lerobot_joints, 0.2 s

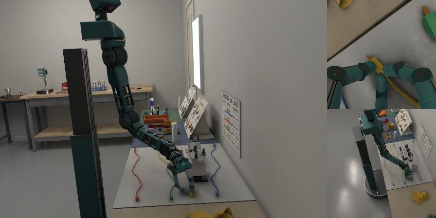R joints 39 5 64 -99 -27 -72, 381 -362 17, 22 -53 -82, -32 75 -57, 10, tips 0 -18 152, 10 6 150, -9 5 150. Torso joints 798. Base. Camera 158 -1512 646, 10 97 -20, 99 -12 -6
{"j1.pos": 39.5, "j2.pos": 4.7, "j3.pos": 63.8, "j4.pos": -99.3, "j5.pos": -26.8, "j6.pos": -72.0, "grip.pos": 7, "thumb_x.pos": 0.0, "thumb_y.pos": -18.4, "thumb_z.pos": 152.5, "index_x.pos": 9.8, "index_y.pos": 5.7, "index_z.pos": 149.8, "middle_x.pos": -9.4, "middle_y.pos": 5.4, "middle_z.pos": 149.7, "t1.pos": 797.6, "forward.pos": 0.0, "left.pos": 0.0, "turn_left.pos": 0.0}

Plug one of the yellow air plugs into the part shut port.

{"j1.pos": 39.5, "j2.pos": 4.7, "j3.pos": 63.8, "j4.pos": -99.3, "j5.pos": -26.8, "j6.pos": -72.0, "grip.pos": 0, "thumb_x.pos": 0.0, "thumb_y.pos": -18.5, "thumb_z.pos": 152.6, "index_x.pos": -3.0, "index_y.pos": -2.2, "index_z.pos": 141.0, "middle_x.pos": 3.4, "middle_y.pos": -2.5, "middle_z.pos": 140.8, "t1.pos": 797.6, "forward.pos": 0.0, "left.pos": 0.0, "turn_left.pos": 0.0}
